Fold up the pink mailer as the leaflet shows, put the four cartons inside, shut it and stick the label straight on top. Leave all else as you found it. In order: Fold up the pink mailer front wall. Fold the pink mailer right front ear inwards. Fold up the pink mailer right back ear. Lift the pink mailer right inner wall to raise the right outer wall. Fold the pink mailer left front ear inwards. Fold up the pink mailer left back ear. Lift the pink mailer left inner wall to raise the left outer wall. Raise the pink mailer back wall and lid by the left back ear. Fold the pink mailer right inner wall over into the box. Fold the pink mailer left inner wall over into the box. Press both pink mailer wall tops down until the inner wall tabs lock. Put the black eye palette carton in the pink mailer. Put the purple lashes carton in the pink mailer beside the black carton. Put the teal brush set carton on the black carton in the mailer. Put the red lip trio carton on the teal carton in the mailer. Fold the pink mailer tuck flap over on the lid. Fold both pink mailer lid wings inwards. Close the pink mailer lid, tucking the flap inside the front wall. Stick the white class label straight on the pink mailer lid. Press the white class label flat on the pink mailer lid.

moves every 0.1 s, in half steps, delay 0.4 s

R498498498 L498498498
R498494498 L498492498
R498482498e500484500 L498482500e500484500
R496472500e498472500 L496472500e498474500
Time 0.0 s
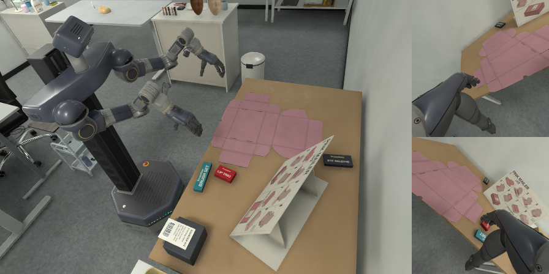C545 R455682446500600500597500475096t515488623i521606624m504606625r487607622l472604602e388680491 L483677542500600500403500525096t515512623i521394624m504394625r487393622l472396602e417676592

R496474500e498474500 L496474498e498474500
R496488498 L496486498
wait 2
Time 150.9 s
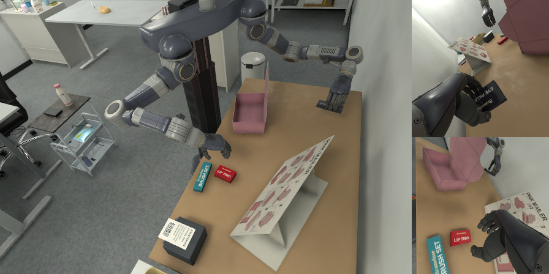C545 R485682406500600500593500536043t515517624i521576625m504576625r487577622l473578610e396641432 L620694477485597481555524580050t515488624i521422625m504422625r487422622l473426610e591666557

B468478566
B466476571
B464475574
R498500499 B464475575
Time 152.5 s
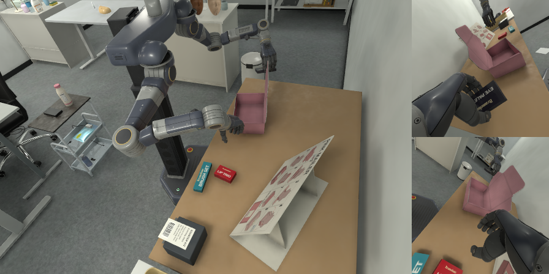C545 R500682430500600500550500587043t515517624i521576625m504576625r487577622l473578610e415641395 L560694570500597476492524597050t515488624i521422625m504422625r487422622l473426610e488666615

hold
hold
hold
hold
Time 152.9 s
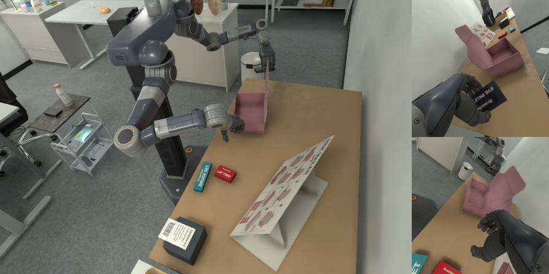C545 R501682431500600500549500587043t515517624i521576625m504576625r487577622l473578610e415641395 L559695571500597476491524597050t515488624i521422625m504422625r487422622l473426610e486666615

L458494486502502500500
L415488471504504499500
L400486467506506499500
L400486467506506501500e437530491
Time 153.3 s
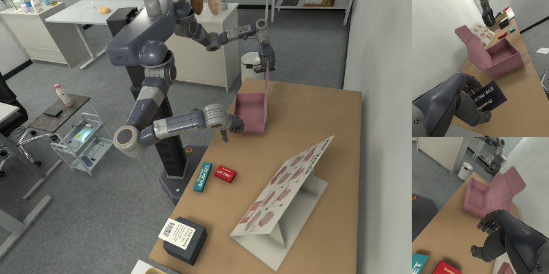C545 R500682431500600500549500587043t515517624i521576625m504576625r487577622l473578610e415641395 L559694571500597476491524597050t515488624i521422625m504422625r487422622l473426610e486666615

L402488465504506501500t500485499r501503499e437528487
L409490462504506501500
L429492449506506501500
L451492434506506501500
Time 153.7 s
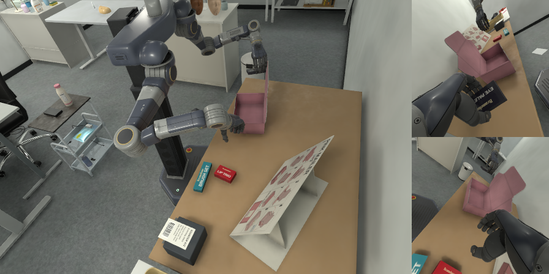C545 R500682431500600500549500587043t515517624i521576625m504576625r487577622l473578610e415641395 L545693566500598479494521598050t515488624i521422625m504422625r487422622l473426610e476672614

L476494416504506501500
L496498402504506501500e548498491
L505498400504506501500
L507498400504506499500
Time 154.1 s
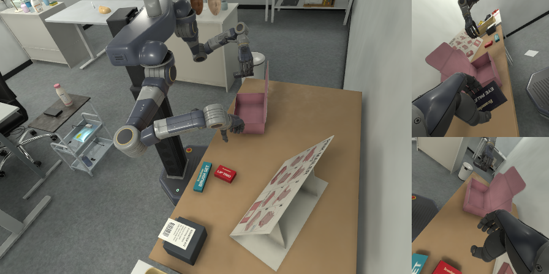C545 R500682431500600500549500587043t515517624i521576625m504576625r487577622l473578610e415641395 L526691557500599483498517599051t515488625i521422625m504423625r488423621l473426610e464678609

L510506402506508499500
L519518410510510498500
L531532416515514496500
L537542427515518496500
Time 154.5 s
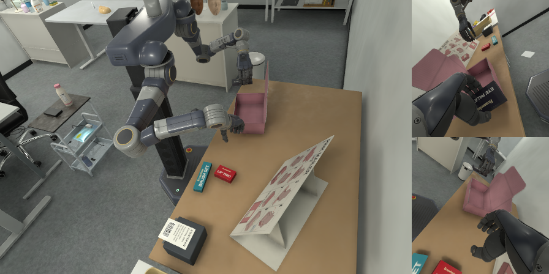C545 R500682431500600500549500587043t515517624i521576625m504576625r487577622l473578610e415641394 L524690537498599487503513599051t515488625i521422625m504423625r488423621l473426610e472679606

L527528457508512497500
L510508487
hold
hold
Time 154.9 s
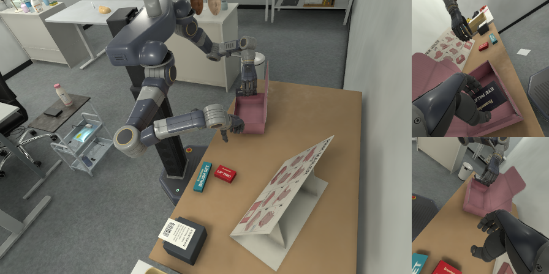C545 R500682431500600500549500587043t515517624i521576625m504576625r487577622l473578610e415641395 L528694517499600496511504599051t515488625i521422625m504423625r488423621l473426610e492675600

hold
hold
L502500502
L501500504
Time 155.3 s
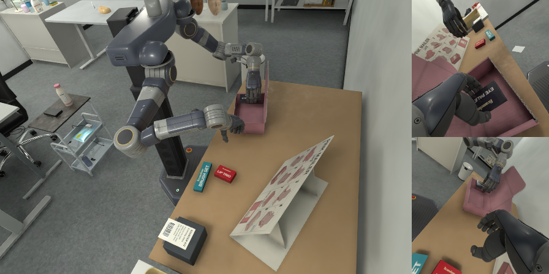C545 R500682431500600500549500587043t515517624i521576625m504576625r487577622l473578610e415641395 L531698511500600500517500599051t515488625i521422625m504423625r488423621l473426610e498672596

hold
hold
hold
L500518500e498500502
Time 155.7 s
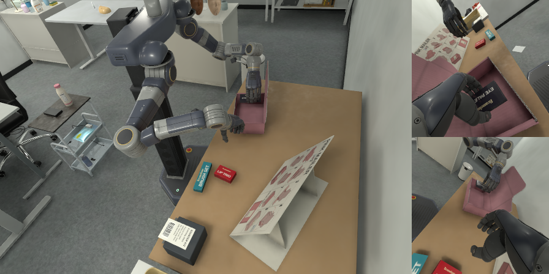C545 R500682431500600500549500587043t515517624i521576625m504576625r487577622l473578610e415641395 L531698511500600500517500599051t515488625i521422625m504423625r488423621l473426610e498672596

L502538500
L502552502
L498558502t501484498i499508499r500501500
L498560502
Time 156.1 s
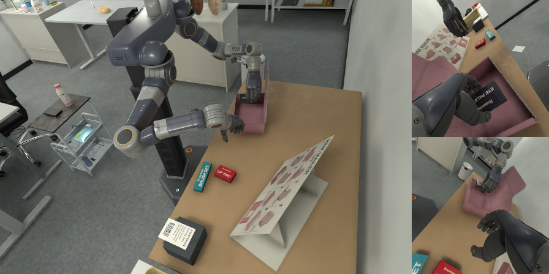C545 R500682431500600500549500587043t515517624i521576625m504576625r487577622l473578610e415641395 L532698511500600500517500599051t515488625i521422625m504423625r488423621l473426610e498672596

L500556502
L500544502
L498532502
L498516502
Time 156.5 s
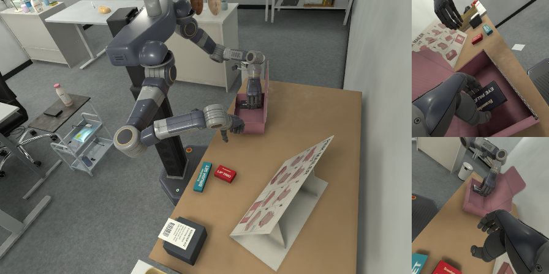C545 R500682431500600500549500587043t515517624i521576625m504576625r487577622l473578610e415641395 L532711511500600500517500599050t516488625i521422625m504423625r488423621l473426610e494675595

hold
hold
hold
hold
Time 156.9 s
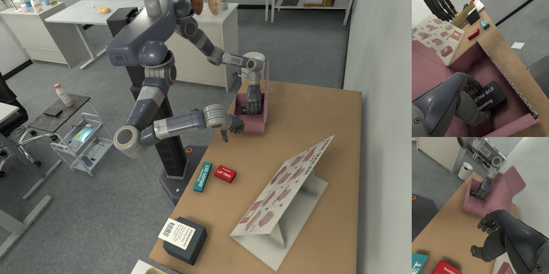C545 R500682431500600500549500587043t515517624i521576625m504576625r487577622l473578610e415641395 L532720511500600500517500599050t516488625i520422625m504422625r488423621l473426610e490678594

hold
L496496499
hold
L498498502
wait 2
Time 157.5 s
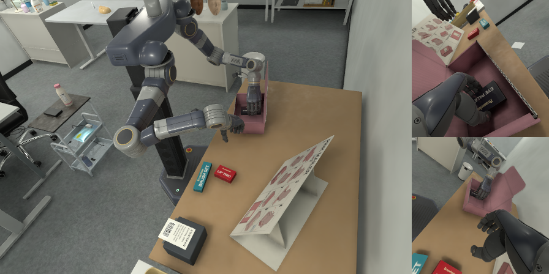C545 R500682431500600500549500587043t515517624i521576625m504576625r487577622l473578610e415641395 L532720511500600500516500599050t516488625i520422625m504422625r488423621l473426610e490679594

Lt500492500i500504500m500502500r500501500
Lt501500500i500501500m500501500r500501500
Lt500502500i500499500m500499500r500498500l500498500
Lt500502500i500497500m500497500r500497500l500497500
Lt500503500i500496500m500496500r500495500l500495500
Lt499506500i500492500m500491500r500491500l500489500
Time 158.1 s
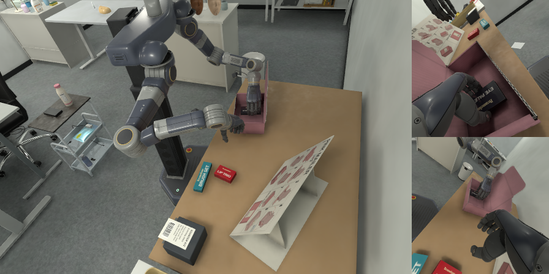C545 R500682431500600500549500587043t515517624i521576625m504576625r487577622l473578610e415641395 L532720511500600500517500599051t516488625i520422625m504422625r488423621l473426610e490679594

Lt499504500i500493500r500492500l500489500
hold
hold
Ll500497499
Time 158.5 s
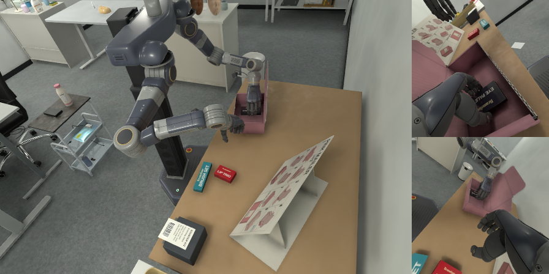C545 R500682431500600500549500587043t515517624i521576625m504576625r487577622l473578610e415641395 L532720511500600500516500599059t516492625i520418625m504419625r488419621l473422610e490679594

hold
Lt500499500
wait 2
R499462478501500496500t500491500i500509500m500509500r500509500l499509500 L498462502e517486509
R501426452499500492500t500483500i500517500m500517500r500515500l499515498 L498424502
R501414441499500490500t500483500i500517500m500517500r500516500l500514497 L498412502
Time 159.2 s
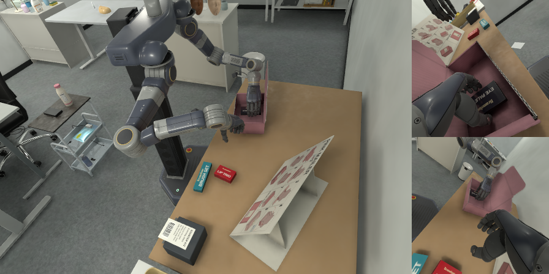C545 R500682431500600500549500587043t515517624i521576625m504576625r487577622l473578610e415641395 L532720511500600500517500599068t515495625i520412625m504412625r488412621l473410609e490679594

R503416442499500490500i500510500r500510500e497468492 L497416508500498500500
R503416442499500490500l500503499e499460490 L492426527500494500500
R502414444499500490500l500502499e508458489 L488440551500492500500
R504414446499500490500e512466490 L483456576500488500500
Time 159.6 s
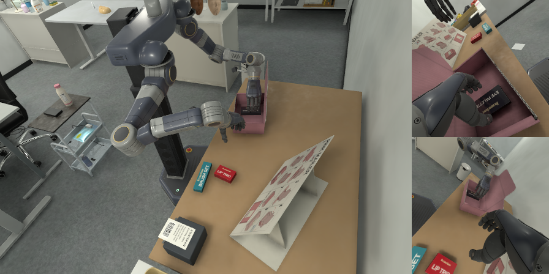C545 R501672424504600500549498587068t515506624i521589625m504588625r487588622l472590609e414638394 L532709511500600500517500599067t515495625i520412625m504412625r488412621l473410609e493676595

R505420452499502490500e516464490 L478466594500486500500
R504450472 L479474600500486502500
Rl499502499 L487476603500486502500
L493480604502486500500e442496536
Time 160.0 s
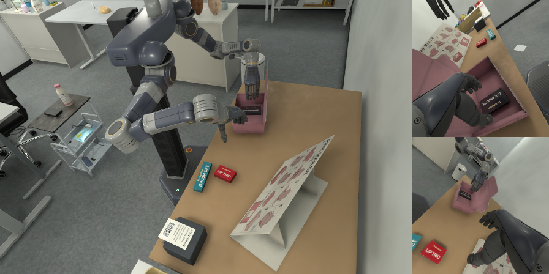C545 R502653411512599500549494587081t515499624i521595625m504595625r487595622l473595607e414630392 L530694519500600500512500599067t515495625i520412625m504412625r488412621l473410609e495673599

R498500502 L497482605502486500500e446492535
L495482604500486502500e448494527
L493480604500484502500e450492523
L491478604502482500500e454490524
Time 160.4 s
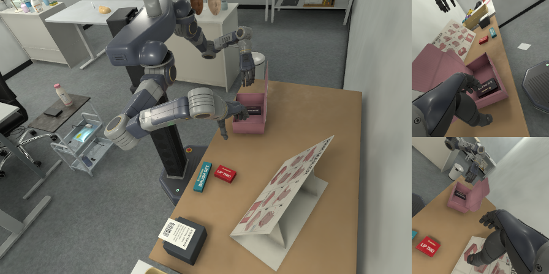C545 R503644405516599500549492587081t515499624i521595625m504595625r487595622l473593608e416625391 L527688541500600499500501600067t515495625i520412625m504412625r488412621l473410609e480675608

L490480596502484500500e461490520
L491488559
L497496520
R500500500 L500500502500498500500
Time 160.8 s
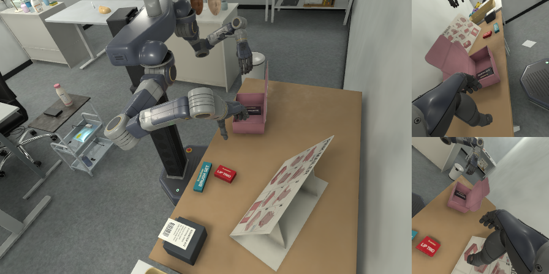C545 R503644405516599500550492587081t515499624i521595625m504595625r487595622l473593608e416625391 L526684564500600499488501599067t515495625i520412625m504412625r488412621l473410609e468673614

hold
hold
L498498500
hold
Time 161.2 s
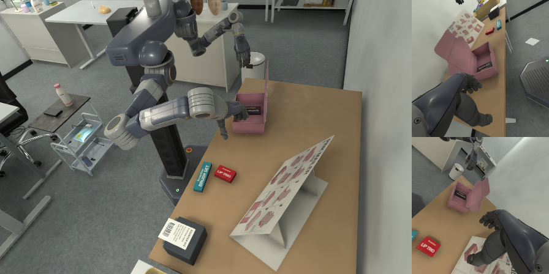C545 R503644405516599500550492586081t515499624i521595625m504595625r487595622l473593608e416625391 L525682574500600500483500598067t515495625i520412625m504412625r488412621l473410609e462672617

hold
R498498502
hold
hold
hold
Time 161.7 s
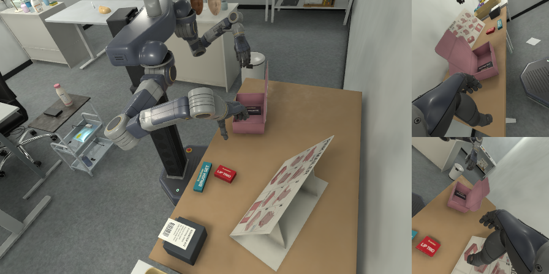C545 R503644405516599500550492586081t515499624i521595625m504595625r487595622l473593608e416625391 L525682574500600500482500598067t515495625i520412625m504412625r488412621l473410609e462672617

B501496501
B502488503
B503479505
B504471507
B505463508
R497502495 B506456510
B507450512
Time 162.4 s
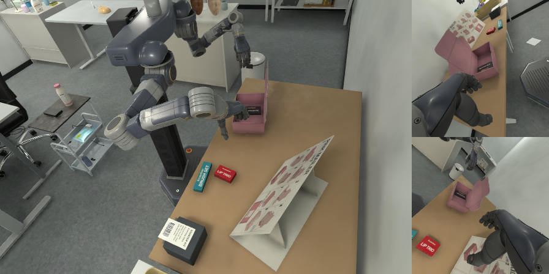C545 R504644405516599500549493587081t515499624i521595625m504595625r487595622l473593608e416625389 L524682573500600499481501598067t515495625i520412625m504412625r488412621l473410609e462672615

B508445513
B509441513
B510438514
B510436515
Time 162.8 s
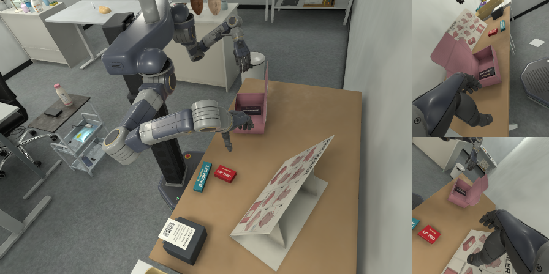C545 R506644390516599500547492588081t515499624i521595625m504595625r487595622l473593608e419625372 L523682559500600500479500598067t515495625i520412625m504412625r488412621l473410609e459672600

B510435516
B509436515
B509437515
B509439514
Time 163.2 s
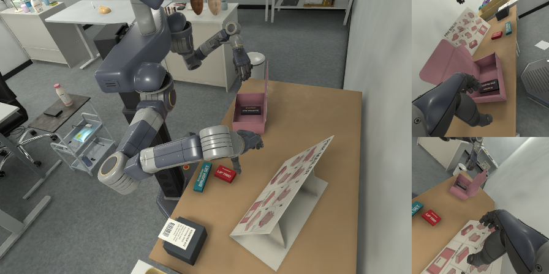C545 R511644367516599501543492590081t515499624i521595625m504595625r487595622l473593608e425625346 L520682537500600500475500597067t515495625i520412625m504412625r488412621l473410609e455672575

B509442514
B508447512
B507452511
B506458510
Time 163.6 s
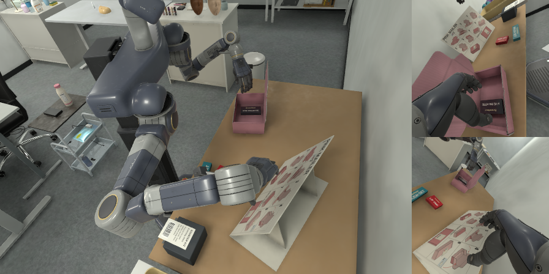C545 R517644342515599502539492592081t515499624i521595625m504595625r487595622l473593608e433625317 L519682512500600500470500596067t515495625i520412625m504412625r488412621l473410609e452672547

L496500505500500500500 B505466508
B504474506
B503482504
B501490503
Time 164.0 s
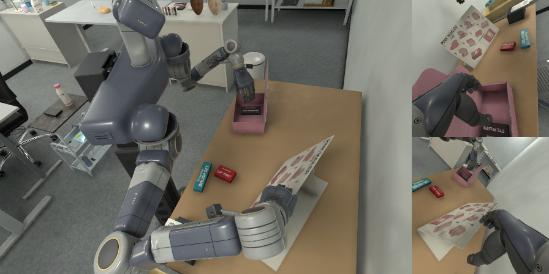C545 R524645321515599503535492593081t515499624i521595625m504595625r487595622l473593608e440625293 L519682490500600500467500594067t515495625i520412625m504412625r488412621l473410609e450672524

hold
hold
hold
hold
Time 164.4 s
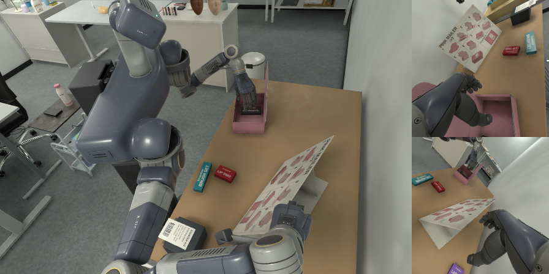C545 R528644310515599503534492594081t515499624i521595625m504595625r487595622l473593608e444625281 L519682480500600500465500594067t515495625i520412625m504412625r488412621l473410609e450672512

hold
hold
hold
hold
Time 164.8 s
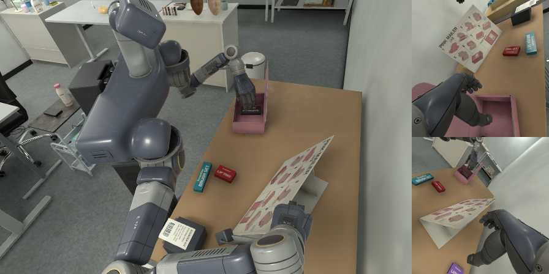C545 R528644311515599503533492594081t515499624i521595625m504595625r487595622l473593608e445625280 L519682480500600500465500594067t515495625i520412625m504412625r488412621l473410609e450672511

R517538487499502502500
R537578472498504506500e527528501
R543592466500506506500e531530502
R544590464500506506500e533530503
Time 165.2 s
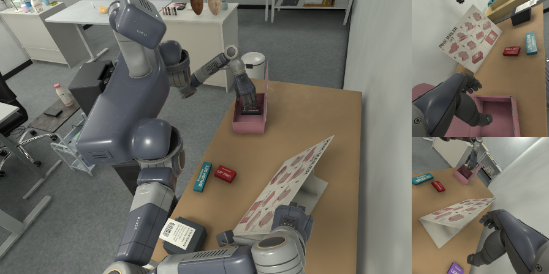C545 R528644310515599503533492594081t515499624i521595625m504595625r487595622l473593608e445625280 L519682480500600500465500594067t515495625i520412625m504412625r488412621l473410609e450672511

R541590465498506506500e537528504
R541588467498506506500e542528506
R541588467498504506500e548528508
R543590466498506506500e549528510
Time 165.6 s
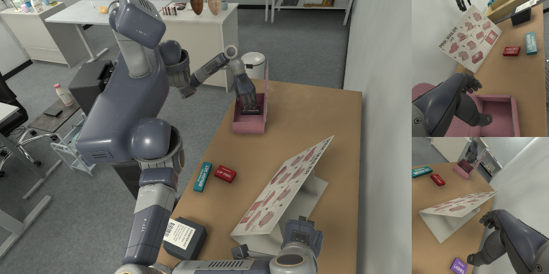C545 R534658305512599502536494593081t515499624i521595625m504595625r487595622l473593608e449630280 L519682480500600500465500594067t515495625i520412625m504412625r488412621l473410609e450672511

R543588466498506506500e555524512
R543588466498506506500e560522516
R543588468498506506500e565520520
R538582469498504506500e568518525
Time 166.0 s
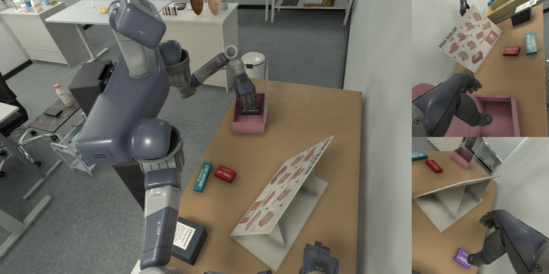C545 R544678297507600502540496592081t515499624i521595625m504595625r487595622l473593608e459637282 L519682480500600500465500594067t515495625i520412625m504412625r488412621l473410609e450672511

R521550482e542512519
R506514496498502499500
R498498499
hold
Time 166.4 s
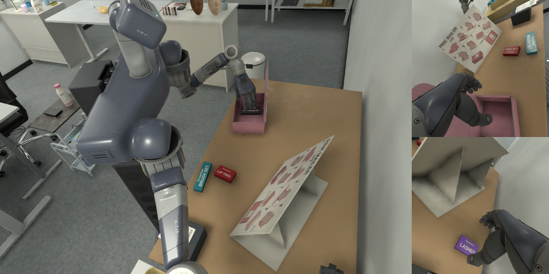C545 R554699290501600501544499590081t515499624i521595625m504595625r487595622l473593608e472642285 L519682480500600500465500594067t515495625i520412625m504412625r488412621l473410609e450672511

R497502501t500505500i500495500m500496500r500497500l499495501
R502528501t500513500i500487500m500488500r500489500l499494501
R506554502t500513500i500487500m500488500l500495501
R503554503t500504500i500498500m500499500l500500499
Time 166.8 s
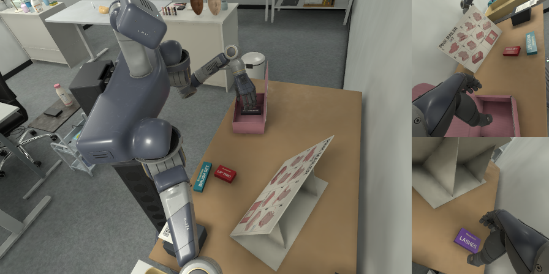C545 R557705287500600500545500589081t515499624i521595625m504595625r487595622l473593608e477643288 L519682480500600500465500594067t515495625i520412625m504412625r488412621l473410609e450672511

R499542502t500515499i500493500m500497500r500496499l499499499
R500532500t500502500i500498500m500499500l499501498
R497526501t500512499i500491499m500494499r500498500
R497514501t500495500i500501500m500497500l499501499
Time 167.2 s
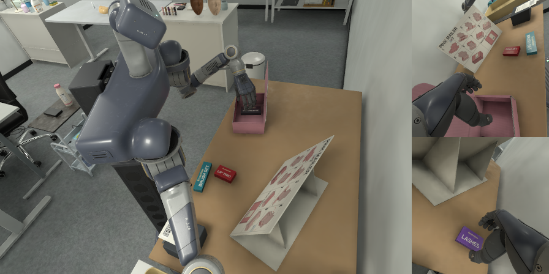C545 R558712287500600500546500589060t515509624i521584625m504585625r487586622l473584611e480646289 L519682480500600500465500594067t515495625i520412625m504412625r488412621l473410609e450672511

Rl499501499
hold
hold
Rt500504500i500496500m500496500r500496500l500496500
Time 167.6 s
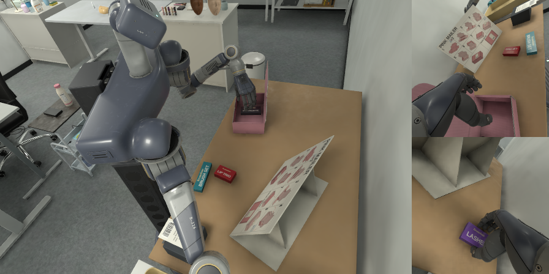C545 R558720287500600500545500589049t515517624i521579625m504582625r487582621l473582610e482650292 L519682480500600500465500594067t515495625i520412625m504412625r488412621l473410609e450672511

Rt500505500i500495500m500495500r500495500l500494500
Rt500505500i500495500m500495500r500495500l500494500
Rt500504500i500495500m500495500r500495500l500494500
Ri500495500m500495500r500495500l500494500
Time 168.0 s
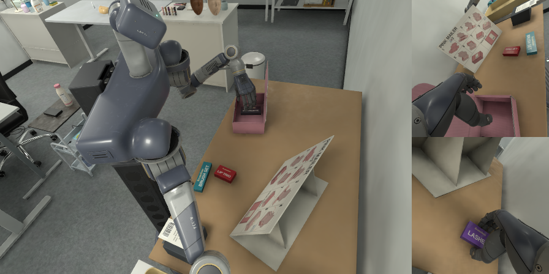C545 R558721287500600500546500589053t515513624i521581625m504581625r487581622l472583609e482650292 L519682480500600500465500594067t515495625i520412625m504412625r488412621l473410609e450672511

Rt500501500i500499500m500499500r500494500l500496500
Rt500507499i500498499r500496500
Rt500514498i500496499m500499499r500498499
Rt500515498i500494499m500497499r500498499
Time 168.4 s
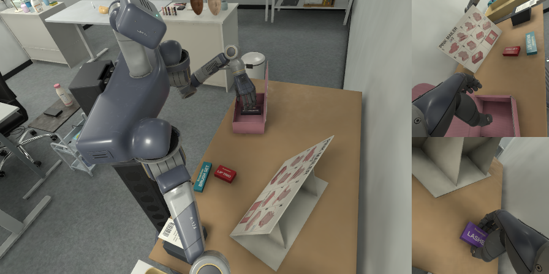C545 R558721287500600500546500589043t515517624i521575625m504575625r487575622l472575609e482650292 L519682480500600500465500594067t515495625i520412625m504412625r488412621l473410609e450672511

Rt500515498i500492499m500495499l500499500
Ri500491499l500498500
hold
hold
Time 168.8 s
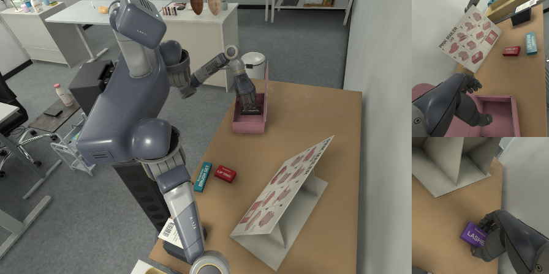C545 R558721287500600500546500589041t516519624i521574625m504574625r487573622l472572609e482650292 L519682480500600500465500594067t515495625i520412625m504412625r488412621l473410609e450672511

R497462501e490480486
R496426501
R489408496
R484402497
R479400495e470458475
R475400494e472454476
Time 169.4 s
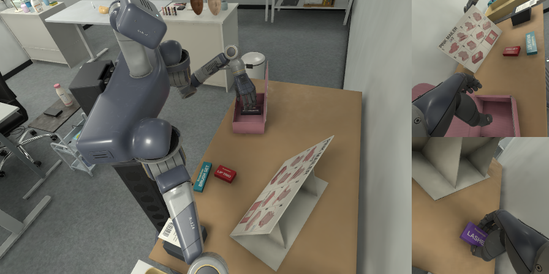C545 R558715287500600500545500589040t516519624i521574625m504573625r487573622l472570609e481648291 L519682480500600500465500594067t515495625i520412625m504412625r488412621l473410609e450672511

R475398494e475454481
R475398494e478456484
R475398494e481454487
R475398494e482452490
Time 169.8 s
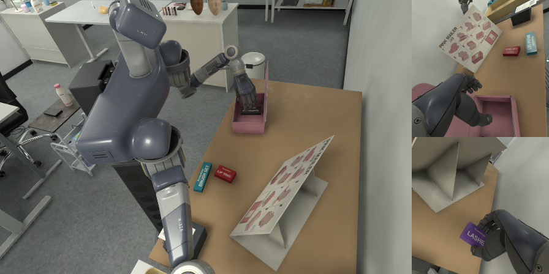C545 R554694286500600500546500589040t516519624i521574626m504573625r487572622l472570609e474640285 L519682480500600500465500594067t515495625i520412625m504412625r488412621l473410609e450672511

R475398494
R473400493
R475400494e493448496
R477406494
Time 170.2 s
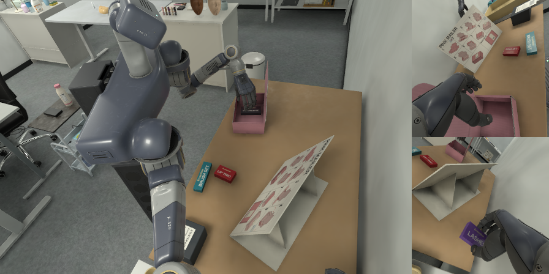C545 R549671284501600500546500589040t515519624i521574626m504574625r487570621l472570609e468630281 L519682480500600500465500594067t515495625i520412625m504412625r488412621l473410609e450672511

R484440497
hold
hold
hold
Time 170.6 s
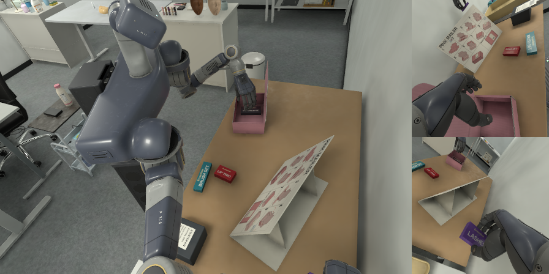C545 R543649283501600500545500589040t515519624i521574626m504574625r487570621l472570609e465619280 L519682480500600500465500594067t515495625i520412625m504412625r488412621l473410609e450672511

R497500501
hold
B499502499
R497498501 B497507497
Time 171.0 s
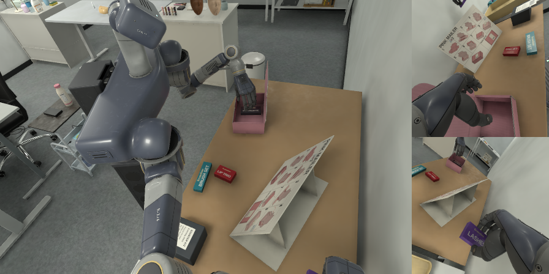C545 R542644282500600500546500589040t515519624i521574626m504574625r487570621l472570609e465616280 L519682480500600500465500594067t515495625i520412625m504412625r488412621l473410609e450672511

B494514493
B490521489
B487528485
B485535482
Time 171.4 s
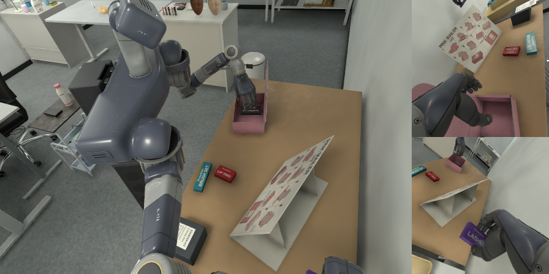C545 R542645282500600500546500589040t515519624i521574626m504574625r487570621l472570609e464616280 L519682480500600500465500594067t515495625i520412625m504412625r488412621l473410609e450672511

B482541479
B480546476
B478551473
B476555471
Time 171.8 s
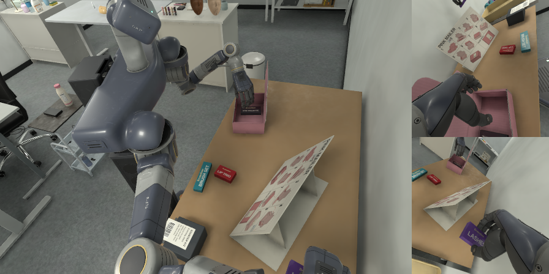C545 R532645289500600500549500587040t515519624i521574626m504574625r487570621l472570609e456616288 L517682487500600500468500595067t515495625i520412625m504412625r488412621l473410609e449672519

B475558470
B474561469
B473563467
B473564466
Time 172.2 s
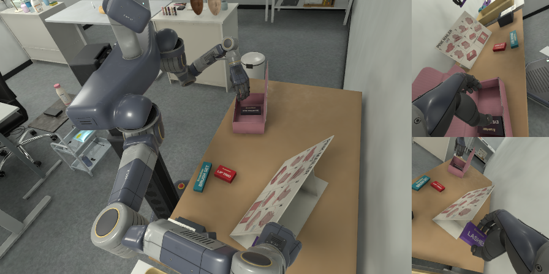C545 R514645303500600500556500583040t515519624i521574626m504574625r487570621l472570609e439616307 L514682502500600500476500597067t515495625i520412625m504412625r488412621l473410609e449672538

B473564467
B473563468
B474561468
B475558469
